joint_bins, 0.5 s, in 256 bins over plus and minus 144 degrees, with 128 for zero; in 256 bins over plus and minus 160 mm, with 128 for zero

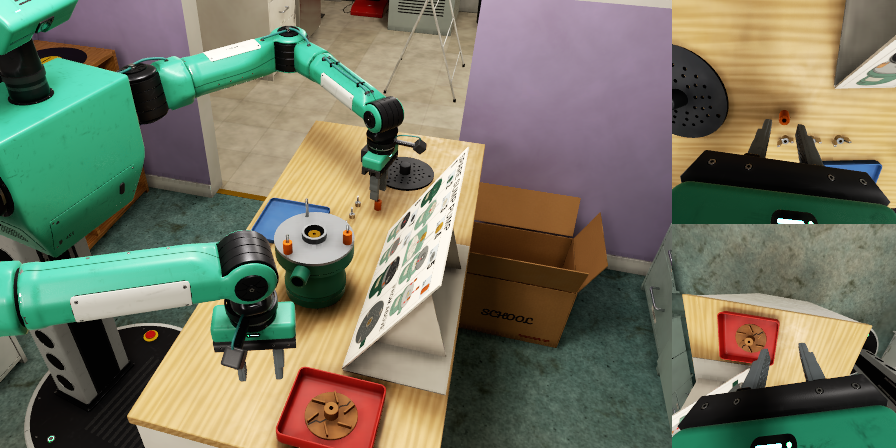R joints 112 33 -109 79 -71 86 -78, 687 -215 179, 1 0 -100, -86 -50 -1, 42. L joints 96 64 -101 93 92 -85 27, 600 445 58, -1 0 -100, -2 -100 0, 36. Torso joints 605. Base. Camera 1014 -631 873, -34 70 -63, 90 45 1

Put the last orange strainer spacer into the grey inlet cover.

128 128 128 128 128 128 128 98 127 128 128 128 127 129 128 82 128 128 128 128
